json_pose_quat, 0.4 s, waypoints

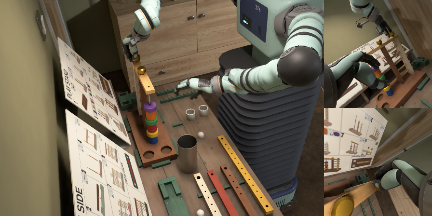R 549 -47 303, -1 0 -100, 49 -87 0, 0, tips 13 35 102, 18 45 104, 4 50 105. L 411 131 220, 43 -44 -79, -81 22 -55, 46, tips 13 -10 104, 18 -69 105, 3 -69 105. Base. Camera 691 941 882, -18 -75 -64, -95 30 -9
{"right": {"position": [0.549, -0.047, 0.303], "rotation": [0.001, -0.967, -0.256, 0.004], "gripper": 0.000, "thumb": [0.013, 0.035, 0.102], "index": [0.018, 0.045, 0.104], "middle": [0.004, 0.050, 0.105]}, "left": {"position": [0.411, 0.131, 0.220], "rotation": [0.053, -0.539, 0.778, -0.318], "gripper": 0.046, "thumb": [0.013, -0.010, 0.104], "index": [0.018, -0.069, 0.105], "middle": [0.003, -0.069, 0.105]}, "base": [0.000, 0.000, 0.000]}

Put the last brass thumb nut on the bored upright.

{"right": {"position": [0.546, -0.049, 0.308], "rotation": [0.004, -0.803, -0.596, 0.005], "gripper": 0.033, "thumb": [0.012, 0.017, 0.104], "index": [0.018, 0.062, 0.105], "middle": [0.003, 0.064, 0.105]}, "left": {"position": [0.410, 0.130, 0.220], "gripper": 0.047}}
